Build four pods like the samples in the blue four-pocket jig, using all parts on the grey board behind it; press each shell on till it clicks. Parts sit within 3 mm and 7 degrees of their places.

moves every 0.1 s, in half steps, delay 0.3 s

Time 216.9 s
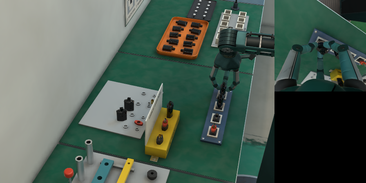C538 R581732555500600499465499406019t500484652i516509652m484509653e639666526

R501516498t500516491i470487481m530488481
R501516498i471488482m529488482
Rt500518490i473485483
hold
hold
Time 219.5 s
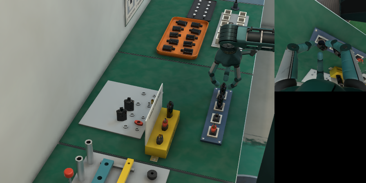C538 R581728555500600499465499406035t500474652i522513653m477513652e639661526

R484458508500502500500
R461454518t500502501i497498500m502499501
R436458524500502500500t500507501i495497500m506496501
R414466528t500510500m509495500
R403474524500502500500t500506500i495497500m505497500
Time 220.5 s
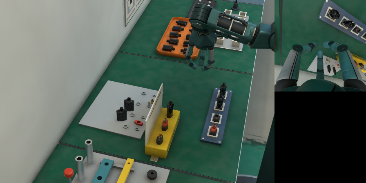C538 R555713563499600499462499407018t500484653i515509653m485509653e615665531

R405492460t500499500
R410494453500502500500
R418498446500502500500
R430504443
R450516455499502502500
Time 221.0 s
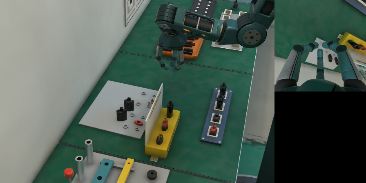C538 R529710555500600500460500408014t500485653i513508652m487508652e589661534

R470528470
R486534487
R495532497
R500524500
R502516501500500500500
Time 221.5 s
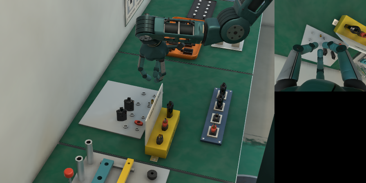C538 R515715544500600500459500409014t500485652i513508652m487508652e574655530

hold
R500502500
hold
hold
hold
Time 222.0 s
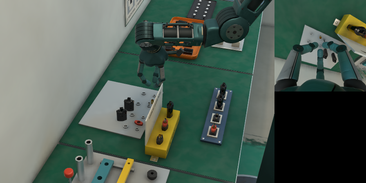C538 R515719544500600500459500409014t500485652i513508652m487508652e573655530

R500508500e500510500
R500522500e500522500
R500530500e500530500
R500522500e500524500
hold
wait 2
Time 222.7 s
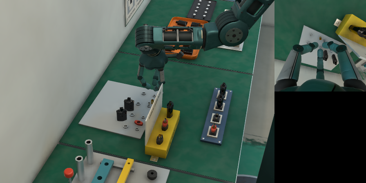C538 R514723544500600500459500409014t500485652i513508652m487508652e573658530

hold
hold
R500508500
R500514500
R500522500
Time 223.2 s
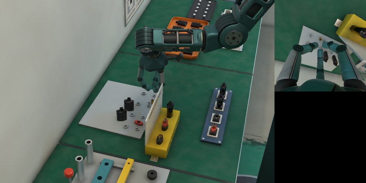C538 R515724544500600500459500409014t500485652i513508652m487508652e573660530

R500530500
R502536500
R502538500
R500536498
R498532499
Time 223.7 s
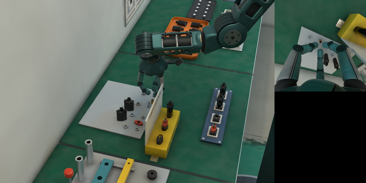C538 R515730544500600500459500409014t500485652i513508652m487508652e572659530

R500522500
R502514501
R500508500
R500502500
hold
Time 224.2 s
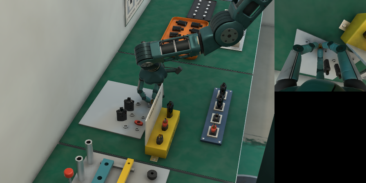C538 R515738544500600500459500409014t500485652i513508652m487508652e569658530

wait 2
Rt500505500i496498500m504498500
hold
Rt500505500i496497500m504497500
Rt500505500i495497500m505497500
Rt500502499i496498498m504498498
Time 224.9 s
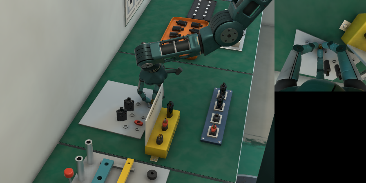C538 R515739544500600500459500409011t500487652i512507653m488507653e569657530

Rt500502498
hold
hold
hold
hold
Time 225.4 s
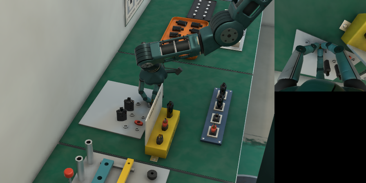C538 R515739544500600500459500409006t500489653i510506653m490506653e569657530

R500490500e500492500
R500478500e500478500
R500472500e498470500
R500478500e498476500
hold
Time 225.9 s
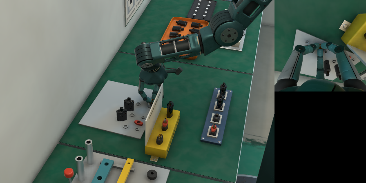C538 R515737544500600500459500409007t500489652i510506653m490506653e569656530

hold
hold
hold
hold
R502490500
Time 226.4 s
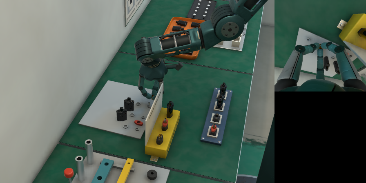C538 R514734544500600500459500409007t500489652i510506653m490506653e569653530

R502476500
R502464500
R502456500
R500448500
R502442501
R511438503500498500500
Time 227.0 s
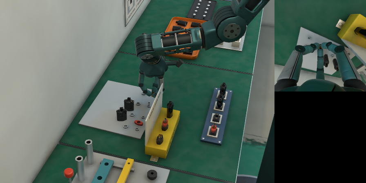C538 R515729544500600500459500409007t500489652i510506653m490506653e571654530

R524440506500494500500
R556462511500486498500
R586488515500480498500
R603510509500474500500
R605520500502472500500
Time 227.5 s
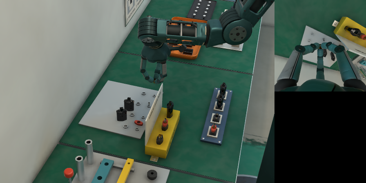C538 R517714544499600500460500408006t500489652i510506653m490506653e577657530

R599524485502472500500
R594528472500472500500
R589532459500472500500
R584534448500472498500
R575532438500472498500
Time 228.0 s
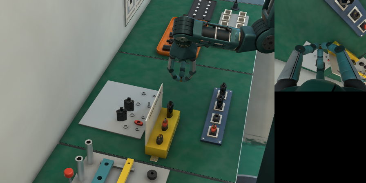C538 R542715545500600500482500402006t500489652i510506653m490506653e605665531

R565532432498474500500
R552528435498478500500
R539524443498484499500
R526516454498488499500
R515510469498492499500
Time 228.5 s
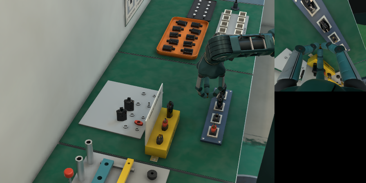C538 R563724531500600501508501400006t500489652i510506653m490506653e627664536

R506506484
hold
R500500498500500500500
R500500500
hold
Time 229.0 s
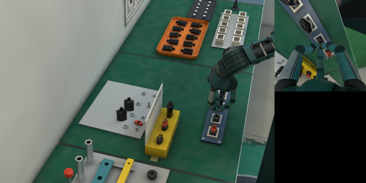C538 R570728520500600500518500402006t500489652i510506653m490506653e627664540

hold
R500508500e500508500
R500522500e500522500
R500528500e500530500
R500522500i498498498m503497498e500524500
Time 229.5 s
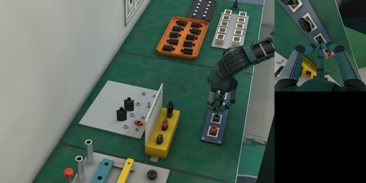C538 R570728520500600500518500402006t500489652i510506653m490506653e627664540

hold
hold
hold
hold
R500502500
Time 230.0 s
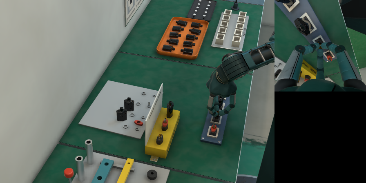C538 R570733520500600500518500402007t500489652i510506652m490506652e627669540

R498504500
R498506500
R500506500
R500506500
R500506500
R500504500i498497499m502497498
